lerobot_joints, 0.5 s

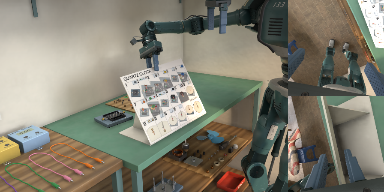R joints 77 32 -73 63 105 -79 -8, 585 -134 254, -2 54 -84, 58 -68 -45, 31. L joints 126 38 -98 105 -59 97 -114, 392 140 452, 0 0 -100, 0 -100 0, 110. Torso joints 490. Base. Camera 756 1162 571, -9 -94 -32, -99 11 -5
{"right_j1.pos": 77.4, "right_j2.pos": 32.0, "right_j3.pos": -73.2, "right_j4.pos": 63.5, "right_j5.pos": 105.5, "right_j6.pos": -79.0, "right_j7.pos": -8.5, "right_grip.pos": 28, "left_j1.pos": 126.4, "left_j2.pos": 38.3, "left_j3.pos": -98.4, "left_j4.pos": 104.9, "left_j5.pos": -58.9, "left_j6.pos": 96.7, "left_j7.pos": -113.6, "left_grip.pos": 100, "t1.pos": 490.5, "forward.pos": 0.0, "left.pos": 0.0, "turn_left.pos": 0.0}

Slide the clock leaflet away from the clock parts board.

{"right_j1.pos": 77.5, "right_j2.pos": 32.1, "right_j3.pos": -73.2, "right_j4.pos": 63.4, "right_j5.pos": 105.5, "right_j6.pos": -79.0, "right_j7.pos": -8.5, "right_grip.pos": 18, "left_j1.pos": 126.4, "left_j2.pos": 38.3, "left_j3.pos": -98.4, "left_j4.pos": 104.9, "left_j5.pos": -58.9, "left_j6.pos": 96.7, "left_j7.pos": -113.6, "left_grip.pos": 100, "t1.pos": 490.5, "forward.pos": 0.0, "left.pos": 0.1, "turn_left.pos": 0.0}
